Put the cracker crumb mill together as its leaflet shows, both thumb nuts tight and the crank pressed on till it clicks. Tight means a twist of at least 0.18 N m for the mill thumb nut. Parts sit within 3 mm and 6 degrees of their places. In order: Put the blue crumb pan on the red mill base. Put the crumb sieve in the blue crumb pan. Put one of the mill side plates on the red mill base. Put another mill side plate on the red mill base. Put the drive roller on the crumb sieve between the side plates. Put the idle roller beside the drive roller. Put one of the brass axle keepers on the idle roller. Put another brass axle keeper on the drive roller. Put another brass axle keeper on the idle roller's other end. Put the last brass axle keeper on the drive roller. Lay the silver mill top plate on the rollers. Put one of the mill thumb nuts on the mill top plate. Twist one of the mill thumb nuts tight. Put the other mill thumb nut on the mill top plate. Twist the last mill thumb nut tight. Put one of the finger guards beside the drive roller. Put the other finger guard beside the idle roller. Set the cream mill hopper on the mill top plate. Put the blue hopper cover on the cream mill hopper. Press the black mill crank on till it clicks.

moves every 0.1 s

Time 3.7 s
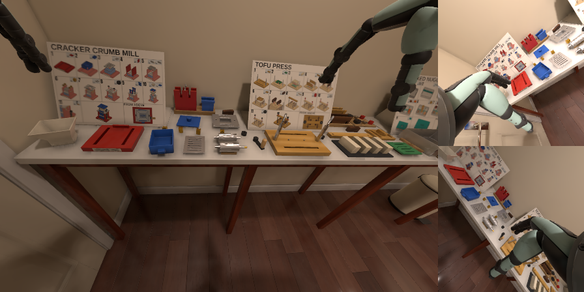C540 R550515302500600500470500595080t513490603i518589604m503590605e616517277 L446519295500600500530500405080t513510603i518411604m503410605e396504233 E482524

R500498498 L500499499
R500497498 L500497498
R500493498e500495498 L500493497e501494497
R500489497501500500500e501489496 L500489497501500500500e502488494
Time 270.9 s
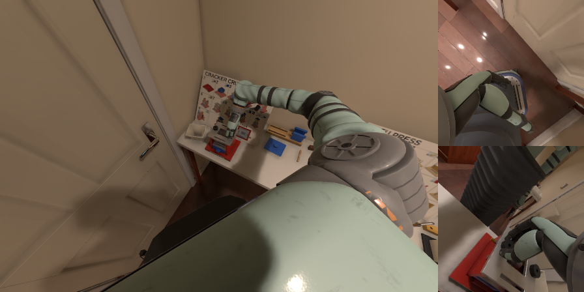C557 R518645358500600500443500418017t513524604i518553605m503554605e577578333 L437739245534551579525414545080t513510603i518411604m503410605e441626201 E471557

R499498498500548500500
R500498498500553500500
R500498499501553500500t502516495
R500499500501554500500
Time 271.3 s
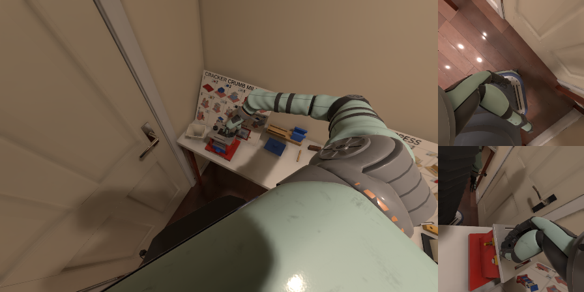C557 R517645358502600500401502484017t513524604i517553605m503554606e592576326 L437739245534551579525414544080t513510603i518411604m503410605e440626202 E471557

R499499500500552500500
R499499499500546501500
R499499499500544501500e512514484
R499499499500547501500
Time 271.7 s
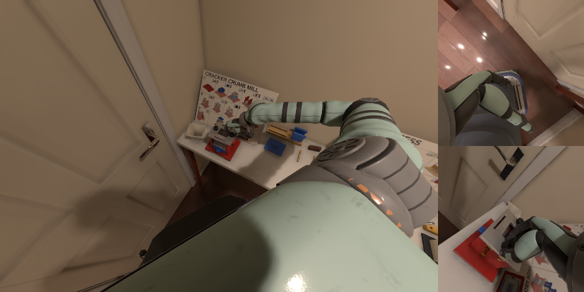C557 R517645358501600498415502553016t513524604i517553605m503554606e600574321 L437738245534551579525414545080t513510603i518411604m503410605e441626201 E471557

R500499500501552500500
R500498500502554500500
R500498500502555500500
R500499500501555499500
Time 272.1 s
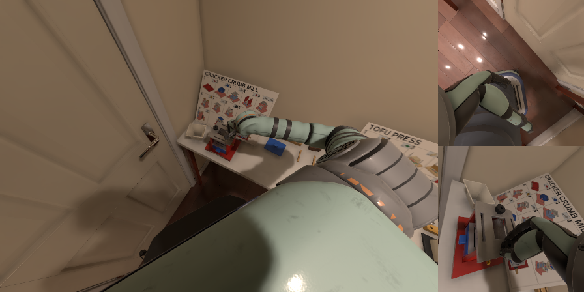C557 R517644359499600498481501598017t513524604i517553605m503554606e595593313 L437738245534551579525414544080t513510603i518411604m503410605e441626201 E471557

R500498500501552499500t501512497i500492498m500494498
R500498500501533499500t500505499i500497499m500498499
R500498499501512499500t500499500i500501500m500501500
R500498499500503499500
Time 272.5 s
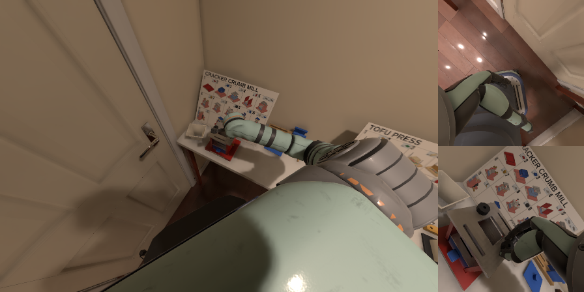C557 R517644359499600499521501598019t513523604i518554606m503555606e583606309 L437738245534551579525414544080t513510603i518411604m503410605e441626201 E471557

R501498499500499499500t501499500i500502500m500502500
R500499499500482500500t500498500i500502500m500502500
R500499499500464500500t500496500i500505500m500505500
R500498499500455500500t499495500
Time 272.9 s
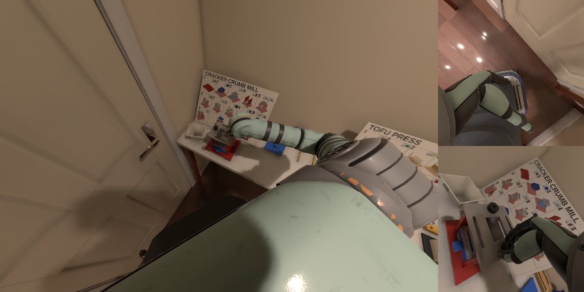C557 R517644359501600499485501599026t513520604i518558606m503559606e589599312 L437738245534551579525414544080t513510603i518411604m503410605e441626201 E471557

R501498499500453500500m500503499
R501498498499453501500t500499500
R500499498499452501500
R500499499499452501500t500501500
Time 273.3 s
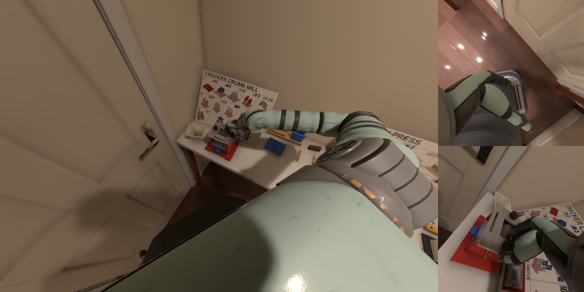C557 R517645358502600499423502564030t513518604i518560606m503561605e599582317 L437738245534551579525414544080t513510603i518411604m503410605e440626201 E471557

R500498500499453501500m500499500
R501497501499455501500
R501497502500456501500
R500497501500455501500
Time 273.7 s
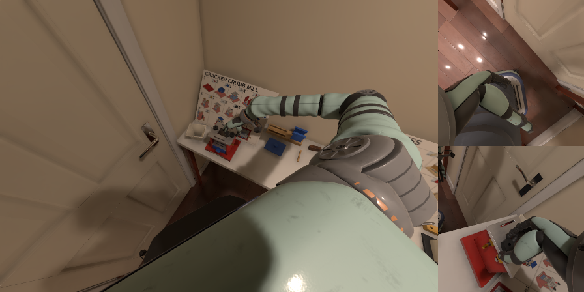C557 R518645358502600501400502500029t513518604i518560606m503560605e597571324 L437738245534551579525414544080t513510603i518411604m503410605e440626201 E471557

R499497499499454501500t500502500i500497500m500499500
R499497498499453501500t500505500i500494500m500495500
R499498499499454500500i500494500
R498498500499469500500t500504500i500494500m500495500
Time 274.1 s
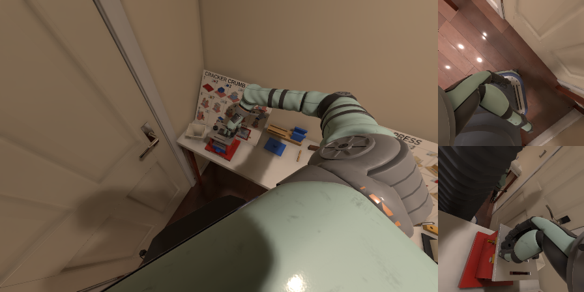C557 R517644358500600500421500438021t513522605i518555606m503556605e586576330 L437738245534551579525414545080t513510603i518411604m503410605e440626201 E471557

Rt500499500i500493500m500495500
Ri500498499m500495500
Ri500499499m500495500
Rt499507498i500494498m500500499
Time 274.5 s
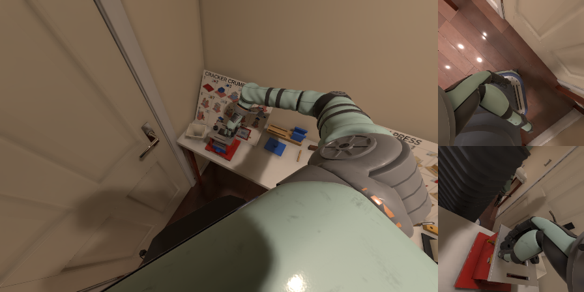C557 R517644358500600500424500434020t514520605i518553606m503552606e584577331 L437738245534551579525414544080t513510603i518411604m503410605e441626201 E471557

R501499499500501500500t500513497i499490498m501499499
R500499499500516500500t500514497m501498498
R500499500501535499500i499491497m501496498
R500498500501544500500t501513497i500490497
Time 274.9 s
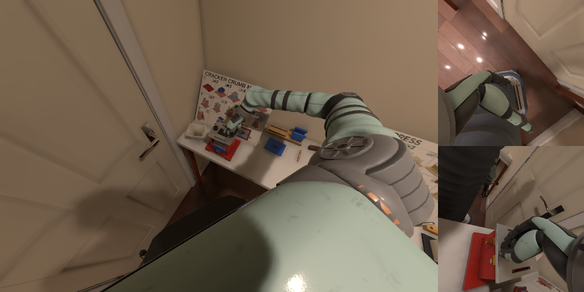C557 R517644358502600500407502464017t513523604i518552606m504554605e590575328 L437738245534551579525414544080t513510603i518411604m503410605e441626201 E471557

R500498499500546500500t502514496i499489496m500495498
R500499500500545500500t502516495i499488495m500494497
R500499500501543501500t503516495
R499499499500543501500e513508486
